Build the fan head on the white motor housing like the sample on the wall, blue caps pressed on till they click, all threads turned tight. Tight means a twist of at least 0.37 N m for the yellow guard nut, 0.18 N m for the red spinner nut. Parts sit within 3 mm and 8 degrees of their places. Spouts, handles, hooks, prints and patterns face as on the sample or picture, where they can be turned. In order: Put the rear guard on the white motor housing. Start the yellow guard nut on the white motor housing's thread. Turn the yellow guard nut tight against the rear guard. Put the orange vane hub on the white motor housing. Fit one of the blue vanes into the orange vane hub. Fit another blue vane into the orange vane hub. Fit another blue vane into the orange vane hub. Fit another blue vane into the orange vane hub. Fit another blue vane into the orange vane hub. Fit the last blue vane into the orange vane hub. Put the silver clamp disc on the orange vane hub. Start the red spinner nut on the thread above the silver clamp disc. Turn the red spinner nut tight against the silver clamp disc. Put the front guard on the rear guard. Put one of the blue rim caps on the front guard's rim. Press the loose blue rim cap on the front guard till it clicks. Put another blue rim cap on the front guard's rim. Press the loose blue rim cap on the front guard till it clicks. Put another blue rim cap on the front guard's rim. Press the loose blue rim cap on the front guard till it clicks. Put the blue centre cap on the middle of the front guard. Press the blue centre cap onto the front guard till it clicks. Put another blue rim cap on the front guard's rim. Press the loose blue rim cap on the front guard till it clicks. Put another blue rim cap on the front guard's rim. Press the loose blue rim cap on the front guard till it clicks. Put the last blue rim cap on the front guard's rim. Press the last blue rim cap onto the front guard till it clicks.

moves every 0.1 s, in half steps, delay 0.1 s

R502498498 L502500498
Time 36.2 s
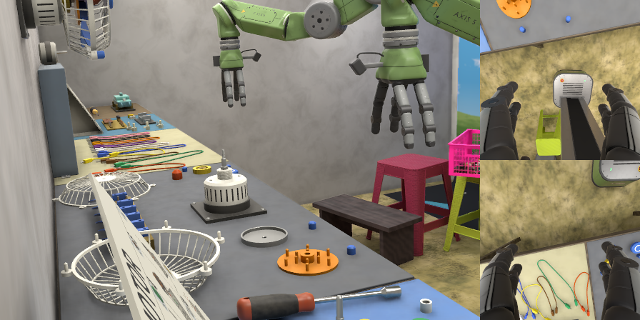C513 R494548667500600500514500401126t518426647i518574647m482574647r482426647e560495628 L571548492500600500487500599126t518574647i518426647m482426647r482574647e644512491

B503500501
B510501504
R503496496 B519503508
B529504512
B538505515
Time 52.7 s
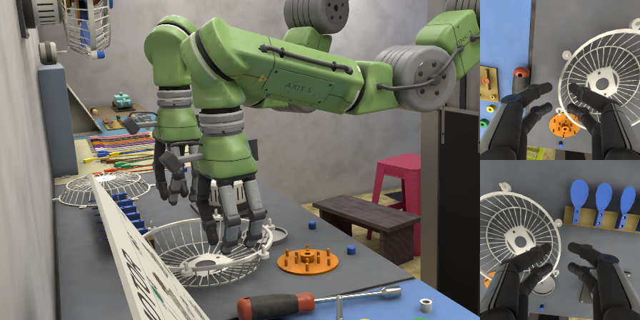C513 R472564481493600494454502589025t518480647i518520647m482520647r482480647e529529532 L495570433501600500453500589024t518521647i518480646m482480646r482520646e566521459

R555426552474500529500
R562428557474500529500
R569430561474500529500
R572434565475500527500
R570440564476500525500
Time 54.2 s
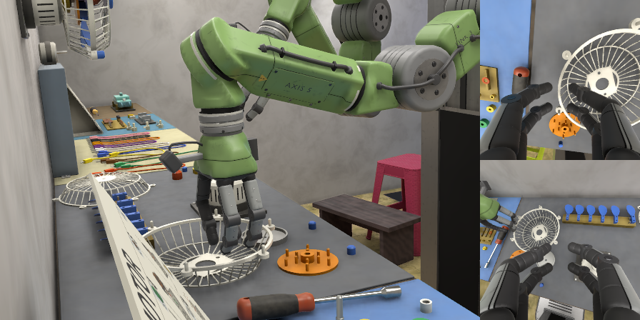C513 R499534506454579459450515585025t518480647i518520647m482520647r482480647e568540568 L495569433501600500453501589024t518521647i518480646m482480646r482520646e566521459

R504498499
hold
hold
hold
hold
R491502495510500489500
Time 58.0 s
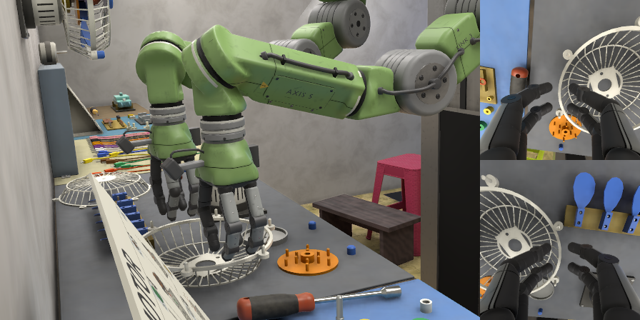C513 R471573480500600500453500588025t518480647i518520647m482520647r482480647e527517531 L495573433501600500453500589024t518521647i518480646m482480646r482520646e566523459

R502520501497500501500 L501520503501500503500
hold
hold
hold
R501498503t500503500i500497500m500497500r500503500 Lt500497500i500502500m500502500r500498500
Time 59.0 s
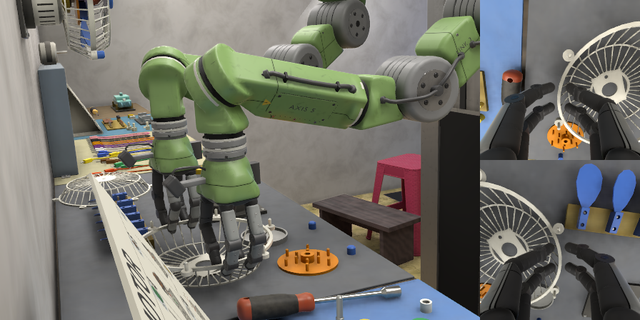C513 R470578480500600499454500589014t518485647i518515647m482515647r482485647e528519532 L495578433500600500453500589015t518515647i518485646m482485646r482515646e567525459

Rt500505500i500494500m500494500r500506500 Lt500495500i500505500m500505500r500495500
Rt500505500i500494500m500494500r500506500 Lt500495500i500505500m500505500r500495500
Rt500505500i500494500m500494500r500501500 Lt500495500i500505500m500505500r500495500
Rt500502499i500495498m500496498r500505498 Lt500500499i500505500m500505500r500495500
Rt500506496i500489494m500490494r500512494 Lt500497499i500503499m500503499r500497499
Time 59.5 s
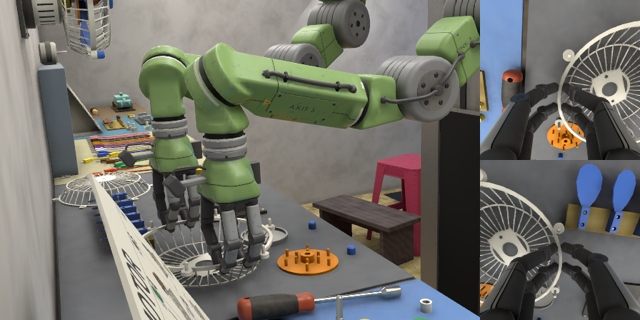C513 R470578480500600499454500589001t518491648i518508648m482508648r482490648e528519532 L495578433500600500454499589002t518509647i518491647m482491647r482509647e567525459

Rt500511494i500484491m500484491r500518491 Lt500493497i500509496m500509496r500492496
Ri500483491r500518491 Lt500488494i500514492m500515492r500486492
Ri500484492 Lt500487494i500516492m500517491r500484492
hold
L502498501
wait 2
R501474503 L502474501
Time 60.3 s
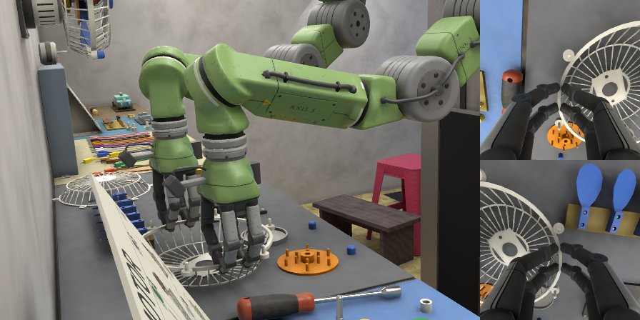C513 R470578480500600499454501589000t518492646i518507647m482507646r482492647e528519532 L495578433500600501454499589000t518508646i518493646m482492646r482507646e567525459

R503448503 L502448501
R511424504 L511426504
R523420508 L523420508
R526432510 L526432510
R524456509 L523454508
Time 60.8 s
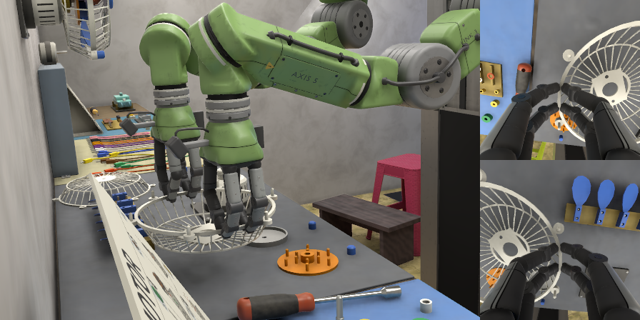C513 R473563480499600499454501589000t518492646i518507647m482507646r482492647e529515532 L498563433499600500454499589000t518508646i518493646m482492646r482507646e568520460

R513480505 L513478505
hold
hold
hold
R503496503e500494500 L503496503e498494499
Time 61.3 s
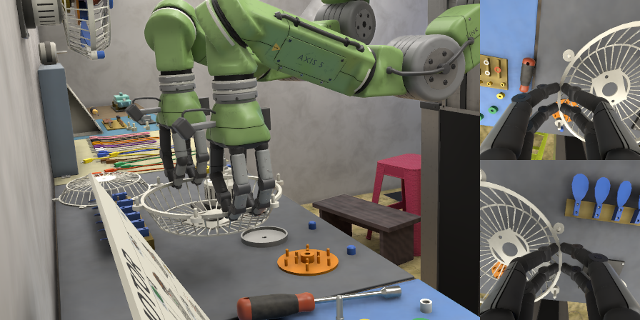C513 R475559481500600499454501589000t518492646i518507647m482507646r482492647e530513533 L500559434500600500454499589000t518508646i518493646m482492646r482507646e570517460

R505488504e500486500 L503488503e500486500
R503472503e498472499 L503472503e498472499
R501458503e497460497 L502456501e496462499
R502444501e497450497 L502444501e496452499
R502444501e497448497 L502444501e496448499
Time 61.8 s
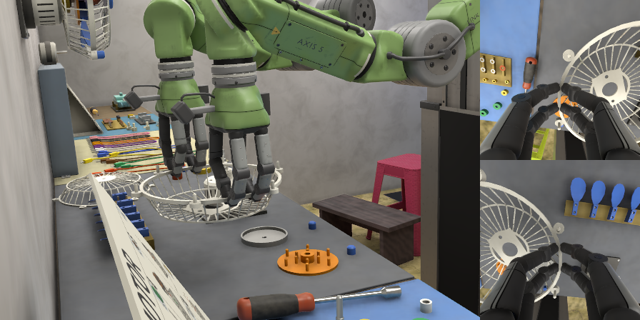C513 R475553481500600499454501589000t518492646i518507647m482507646r482492647e530508533 L500553434500600500454499589000t518508646i518493646m482492646r482507646e570512460

R501448503e499450497 L501448503e496450499
R501454503e498454499 L501454503e496454499
R501462503e498458499 L501462503e498458499
R501476503e498470499 L502476501e500470500
Le500486500
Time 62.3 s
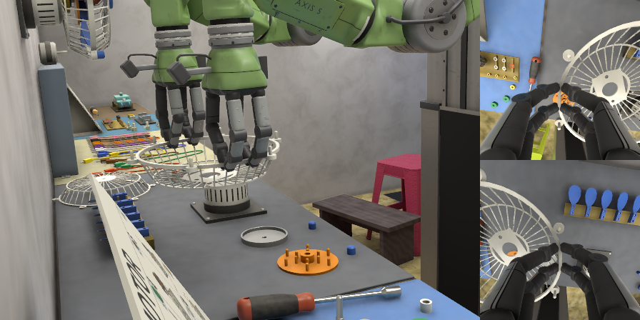C513 R475541481500600499454500589000t518492646i518507647m482507646r482492647e530496533 L500541434500600500454499589000t518508646i518493646m482492646r482507646e570500460

hold
L502498501498500499500
L501496503
hold
B498496500
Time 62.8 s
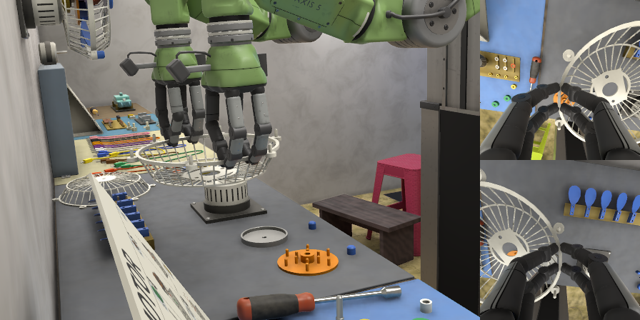C513 R475541481500600499454500589000t518492646i518507647m482507646r482492647e530495533 L500541434500600500454500589000t518508646i518493646m482492646r482507646e570498460

B494485501
B488470501
B483457502
B479448502
B477444502
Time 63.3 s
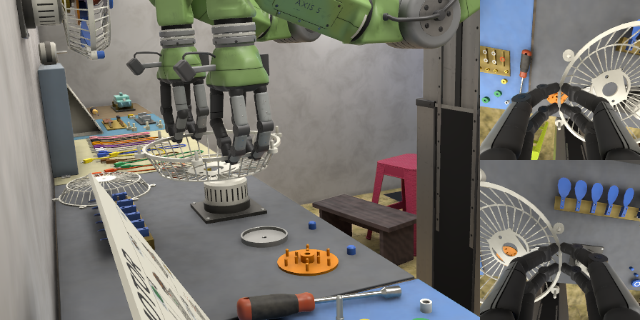C513 R476541493500600500453500588000t518492646i518507647m482507646r482492647e532495545 L501541447500600501453500588000t518508646i518493646m482492646r482507646e571498472

R502496505500500500500 B478445502
L502500494 B481452502
B485463502
B490477501
hold
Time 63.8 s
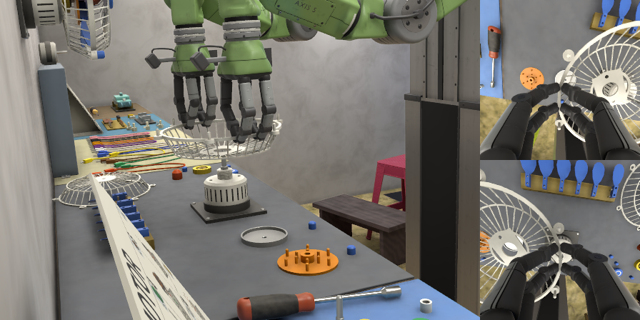C513 R478541521500600499453501588000t518492646i518507647m482507646r482492647e533494571 L504540475500600499453501588000t518508646i518493646m482492646r482507646e573498499

hold
hold
hold
hold
hold
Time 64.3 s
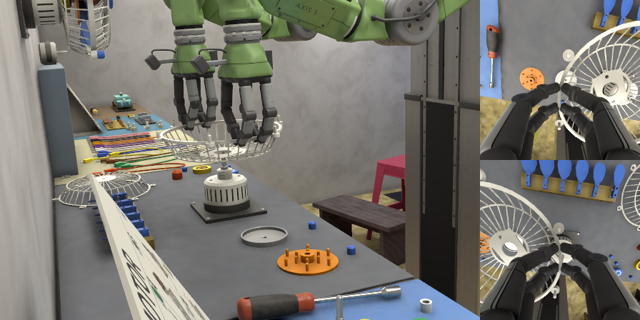C513 R479541519500600500453500588000t518492646i518507647m482507646r482492647e533494573 L504541473500600500453500588000t518508646i518493646m482492646r482507646e573498501

hold
hold
hold
hold
R512498524500512500500 L491500514500512500500
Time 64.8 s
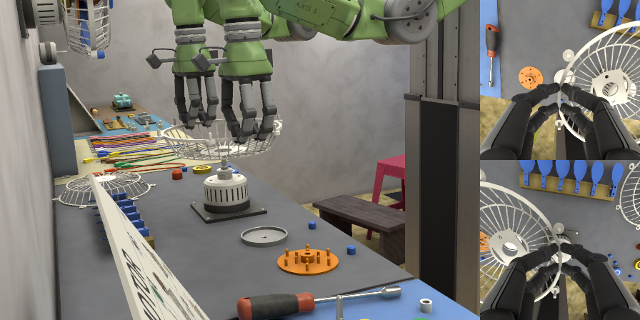C513 R479541521500600500453500588000t518492646i518507647m482507646r482492647e533494573 L504541474500600500453500588000t518508646i518493646m482492646r482507646e573498501

R524498556500526500500 L478498536500526500500
R536500591500544500500 L463498563500544500500
R547500608500554500500e528516538 L450496582499554502500e469482514
R551500609500556500500e562522568 L447498589499556502500e479488509
R547504595500554500500e540512541 L449502583500552500500e463484518
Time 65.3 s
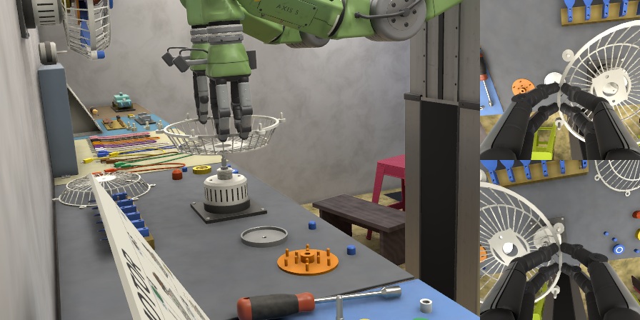C513 R486541539500600500483500599000t518492646i518507647m482507646r482492646e542499584 L495541487500600500483500599000t518507646i518492646m482492646r482507646e569496503

R540520571500542500500e551520547 L460518566500542500500
R527534547502530501500 L472532547502530501500
R515540523503516499500i500483491 L486540525502516501500
R508534507 L495532509
R504520501 L502520501
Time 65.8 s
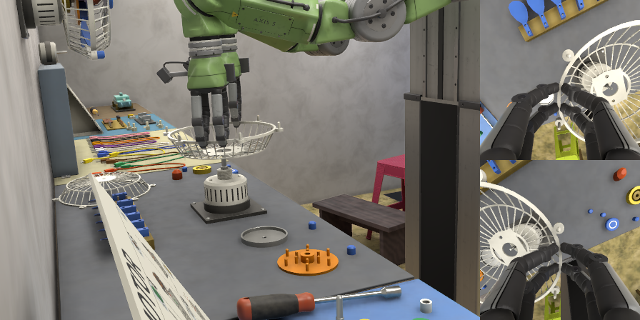C513 R493547552500600500511500599000t518492646i518507646m482507646r482492646e554505596 L487548500501600500512500599000t518507646i518492646m482492646r482507646e563496506

R502506501500500500500
L504498500
hold
R504502501 L502500501
R501512503 L502512501t501489496i499516492r499485493
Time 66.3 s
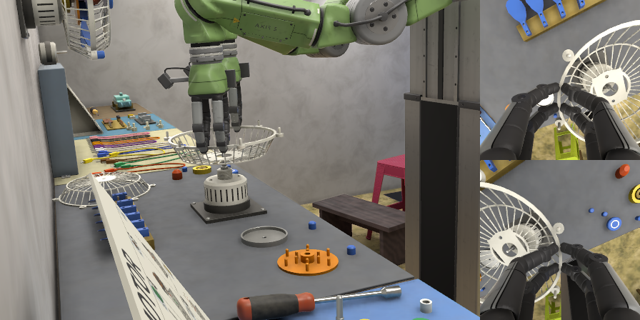C513 R493549552500600500512500599000t518492646i518507646m482507646r482492646e554506596 L487549500501600500511500599000t518507646i518493646m482492646r482507646e563497506

R501524503 L501524503
R500528504 L501528503
R501526503 L501526503
R501522503 L502522501
R503518503 L504518501
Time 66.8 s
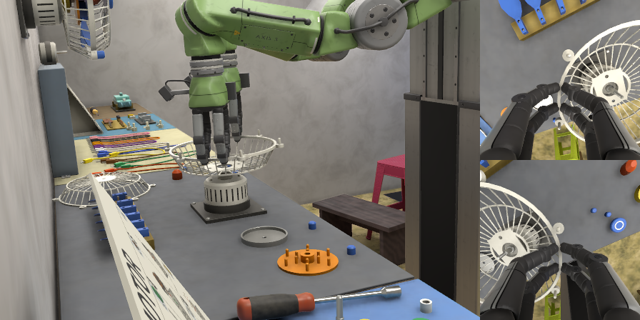C513 R493555553500600500512500599000t518492646i518507646m482507646r482492646e554508596 L487555500501600500511500599000t519508647i518493646m482492646r482507646e563500507

R504516501 L502514501
R502516501 L502516501
R502516501 L502516501
R502514501 L502514501
R502508501 L502508501
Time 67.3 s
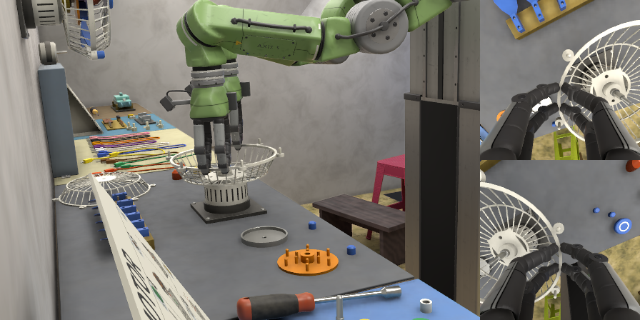C513 R493560553500600500512500599000t518492646i518507646m482507646r482492646e555510597 L487560500501600500511500599000t519508647i518493646m482492646r482507646e564501507

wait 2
Rt500508496i500487494m500489495r500513494 Lt500492496i500512494m500513494r500489495
Rt500503499i500496498m500496498r500504498 Lt500497498i500504498m500504498r500496498
Rt500499500i500501500m500501500r500499500 Lt500501500i500499500m500499500r500501500
Rt500499500i500501500m500501500r500499500 Lt500501500i500499500m500499500r500501500
Rt500498500i500501500m500502500r500498500 Lt500502500i500498500m500498500r500502500
Rt500498500i500502500m500502500r500498500 Lt500502500i500498500m500498500r500502500
Rt500494500i500507500m500506500r500494500 L503500499t500507500i500494500m500494500r500506500
Rt500494500m500506500 Li500494500r500508500
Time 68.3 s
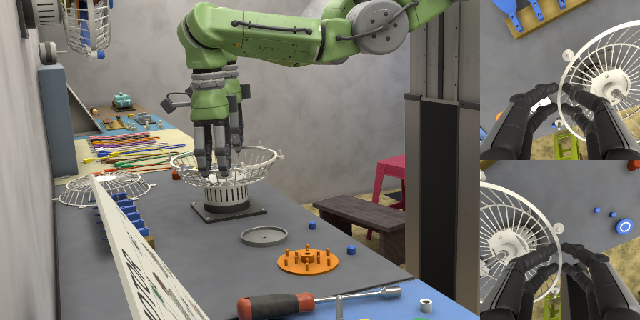C513 R493561553500600500511500599004t518489646i518510647m482510647r482489647e555510597 L487561500501600500511500599004t519510647i518490647m482489647r482509646e564502507

Rt500496500 Lr500506500
Lr500503500
Lt500500499
hold
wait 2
R502486501t500497500i500503500m500503500r500497500 L502484501t500503500i500497500m500497500r500503500
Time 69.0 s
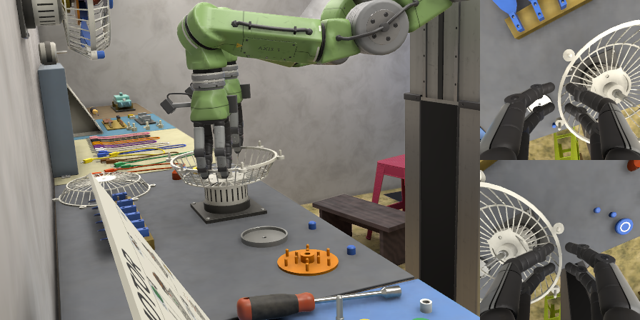C513 R493561553500600500511500599016t518484646i518516647m482516647r482484647e555510597 L487561500501600500511500599016t519516646i518484647m482484647r482516646e564502507

R502472501t500492500i500508500m500509500r500492500 L502468501t500509500i500491500m500491500r500509500
R500456504t500487500i500514500m500514500r500487500 L506452496499498502500t500514500i500486500m500486500r500514500
R496450509t500486500i500515500m500515500r500485500 L513448488500496500500t500517500i500483500m500483500r500517500
R484458526500504500500 L527458469500490500500t500518500i500481500m500481500r500519500
R470474544500508500500 L540478451500484500500t500518500i500481500m500481500r500519500
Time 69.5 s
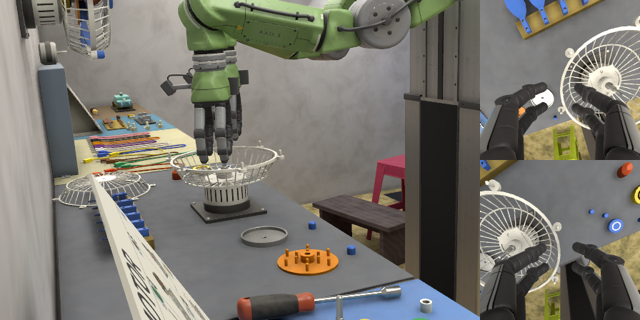C513 R492552554500600500512500599044t518470647i518530647m482529647r482471647e554508596 L488551499500600500509500600047t519532646i518469647m482469647r482531646e565499506

R456488565500512500500 L553492432500478500500t500515500i500484500m500484500r500516500
R449498577500514500500 L563498419501476498500
R449510585502514501500 L567508414499474497500
R453520589502514501500 L567520414498474499500
R462536590502516501500 L563540419498474499500
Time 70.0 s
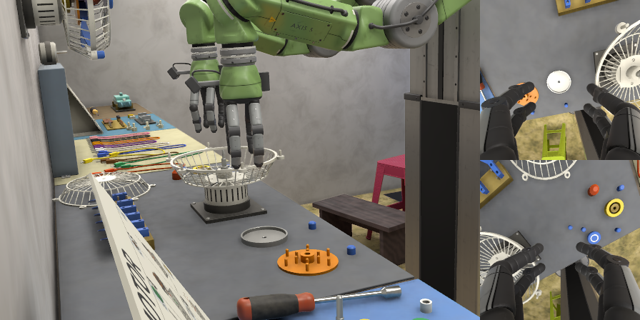C513 R480551572500600499523501597050t518467647i518533647m482533647r482467647e551506598 L503551480500600500489500599082t519549647i518451647m482451647r482549646e574500503

R467548586501514503500 L558558426498476499500
R476554587501514503500 L554570431498478499500i500499500
R479554588501514503500 L553572432498480499500
R486556589502514501500 L552570436500480500500
R490556588502514501500 L548564441500482500500
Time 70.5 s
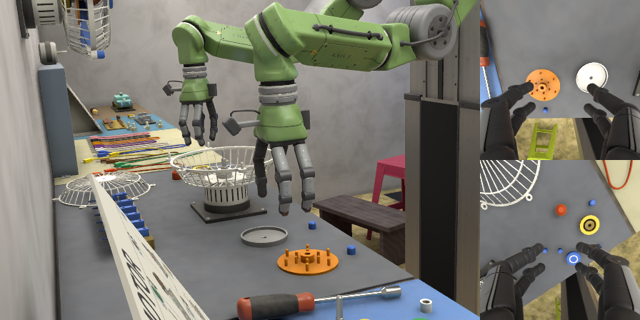C513 R472564595500600499535501594050t518467647i518533647m482533647r482467647e549510601 L517566461500600500469500595083t519550647i518451647m482451647r482549646e582505502

R494552583502512501500 L533552457497486501500
R497546576501510503500 L521538474497492501500
R498538555501508503500 L511518489
R501532530
R500518511 L502500501
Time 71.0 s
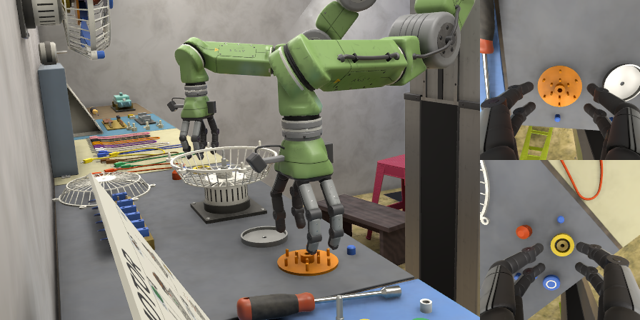C513 R471576613500600499544501590050t518467647i518533647m482533647r482467647e548512605 L523577453499600500461500592083t519550647i518451647m482451647r482549646e584509500

hold
R502498501500500500500
hold
R502498501
hold
R500502500500494500500
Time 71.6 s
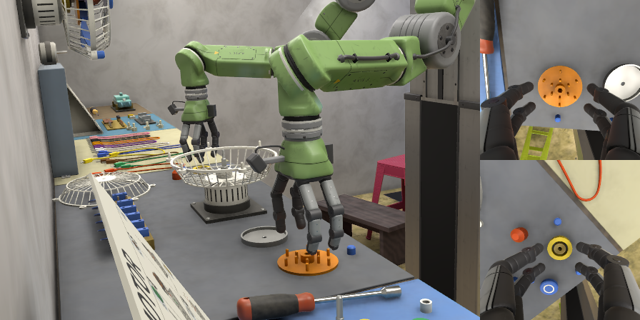C513 R471577614500600500544500590050t518467647i518533647m482533647r482467647e548513605 L523577453499600500461500592083t519550647i518451647m482451647r482549646e584509500

R500506500500486500500
R501510503500478500500
R501514503502472501500
R501518503502472501500
R499522502500476500500
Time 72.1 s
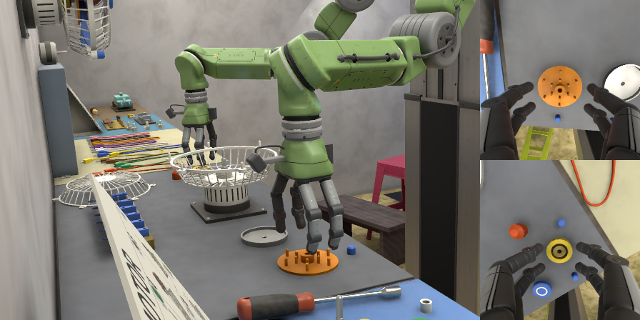C513 R470580614500600500528500596050t518467647i518533647m482533647r482467647e547513605 L523577453499600500461500592083t519550647i518451647m482451647r482549646e584509500

R499526502500486500500
R502526501499494502500
R504518500
hold
hold
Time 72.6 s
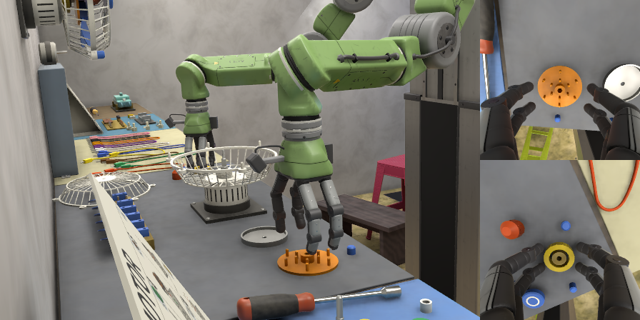C513 R470586614500600500519500598050t518467647i518533647m482533647r482467647e547514605 L523577453500600500461500592083t519550647i518451647m482451647r482549646e584509500

R502498501
Rt500503500i500497500m500497500r500503500
Rt500508500i500491500m500491500r500509500
Rt500512500i500488500m500488500r500513500
Rt500512500i500487500m500488500r500513500
Rt500504499i500494498m500494498r500506498
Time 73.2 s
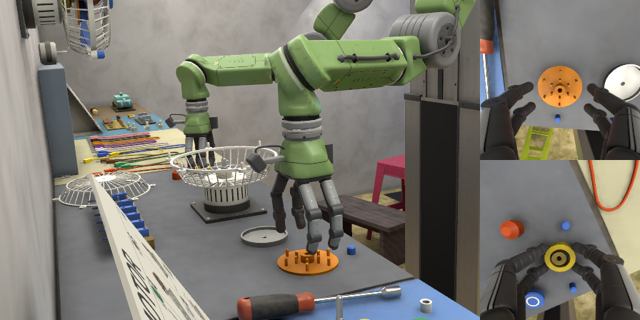C513 R470586614499600500519500598034t518475647i518525647m482525647r482475647e547514605 L523577453500600500461500592083t519550647i518451647m482451647r482549646e584509500

Rt500507497i500487495m500487495r500512495
Rt500512495i500480492m500479492r500519492
Rt500513495i500481493m500481493
Rm500482494
Ri500483494
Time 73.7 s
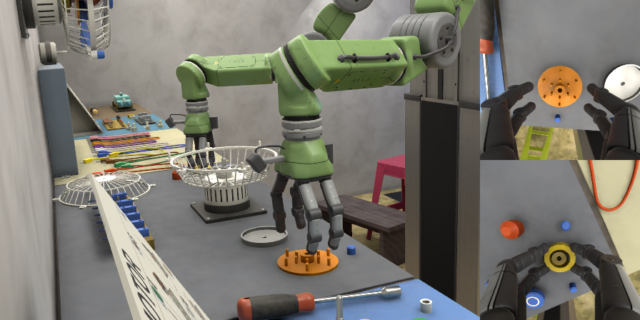C513 R470586614499600500519500598030t519477646i518523646m482523646r482476646e547514605 L523577453499600500461500592083t519550647i518451647m482451647r482549646e584509500

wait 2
R502486501
R500472500
R501454498
R501444492500496500500
R502438471501488498500
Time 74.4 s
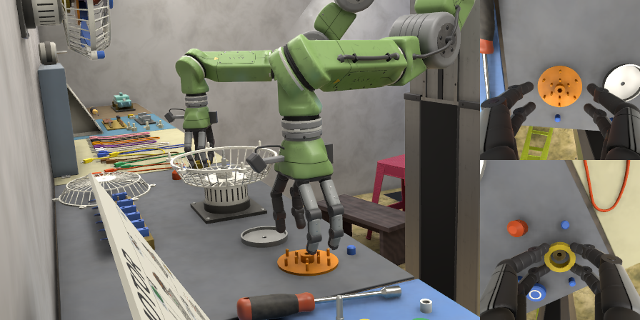C513 R470581614499600500519500598030t519477646i518523646m482523646r482476646e547513605 L523577453500600500461500592083t519550647i518451647m482451647r482549646e584509500

R503440446501480498500
R502442422500472500500
R502444409500466500500
R506444404499462497500
R507444402499462497500
